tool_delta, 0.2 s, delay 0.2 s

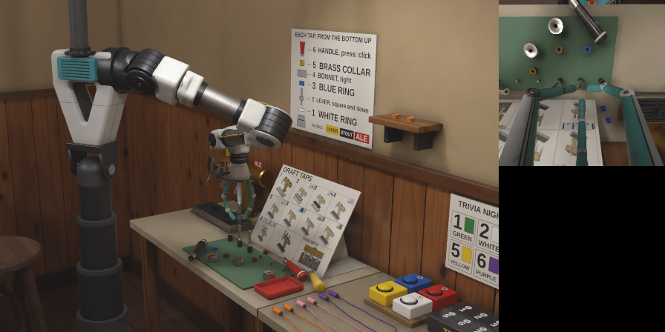R -39 769 2229, 0 100 0, -5 1 100, 26, tips 0 -19 199, 17 10 200, -17 10 199. Base. Camera 882, 0 25 97, 100 0 0

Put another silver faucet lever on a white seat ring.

R498494503499500500500i500500500m500500500 B500500500
